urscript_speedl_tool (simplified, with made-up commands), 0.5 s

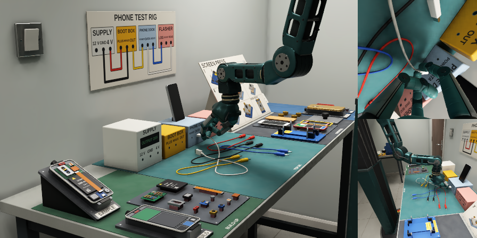R 98 421 1599, -50 81 30, -70 -58 42, 20, tips 0 30 106, 11 6 152, -10 6 152. Base. Camera 454, 0 22 98, 100 1 0

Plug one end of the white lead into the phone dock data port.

speedl(in_tool([0.001, -0.004, -0.002, 0.00, 0.00, 0.00]), a=5)
rq_move(223)
set_thumb([0.000, 0.000, 0.000])
set_index([-0.002, -0.003, 0.001])
set_middle([0.000, 0.000, 0.000])
set_base([0.000, 0.000, 0.000])
